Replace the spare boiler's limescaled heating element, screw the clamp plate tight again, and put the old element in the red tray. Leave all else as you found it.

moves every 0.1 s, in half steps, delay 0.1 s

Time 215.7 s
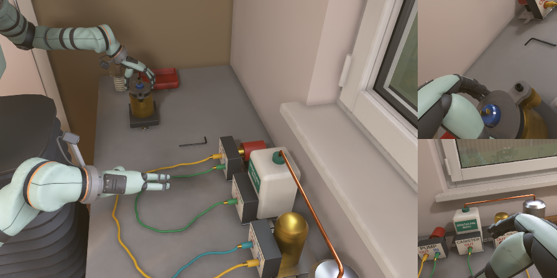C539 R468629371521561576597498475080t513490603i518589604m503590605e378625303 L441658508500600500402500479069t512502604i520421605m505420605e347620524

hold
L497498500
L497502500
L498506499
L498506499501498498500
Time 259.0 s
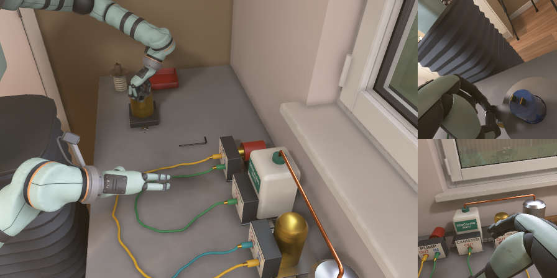C539 R469629371521561576597498475080t513490603i518589604m503590605e378625303 L444662494501600500577500563000t514470590i516452592m505462553e398592531

L500496497500542500500t500499500i500499500
Lt500501500
Lt500502500i500498500
Lt500503500i500497500
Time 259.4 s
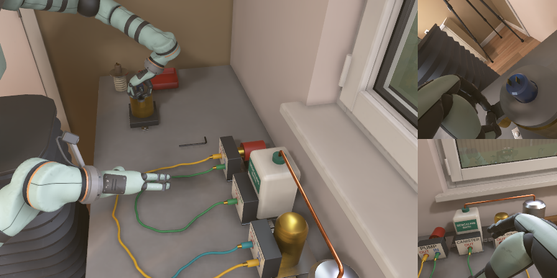C539 R468629371521561576597498475080t513490603i518589604m503590605e378625303 L444662494500600499592500538001t514471590i515451592m505462553e404592526

Li500497500
Lm500501503
Lm500501506
L497498500m500501506
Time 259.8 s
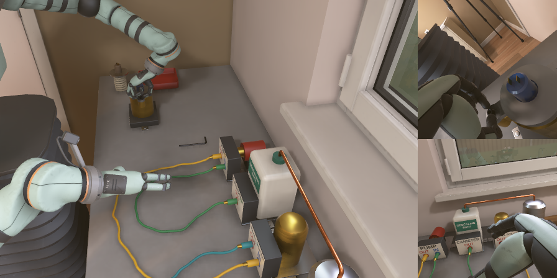C539 R469629371521561576597498475080t513490603i518589604m503590605e378625303 L444662494500600500592500539005t514473590i515448592m505463555e405592526

Lm500500505
Lm500500503
Lm500500502
Lm500500502
L498498499500472500500
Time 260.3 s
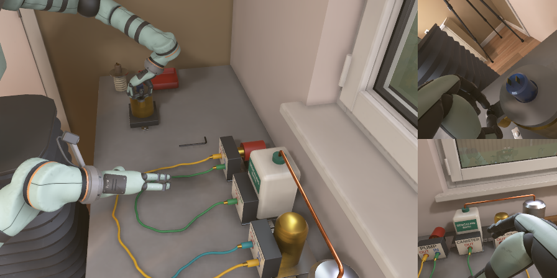C539 R468629371521561576597498475080t513490603i518589604m503590605e378625303 L444662494500600499592500539005t514473590i515448592m505464561e404592526

L499498502502428501500
L499496502500402500500
L498496503501396498500e438492541
L499498504501394498500
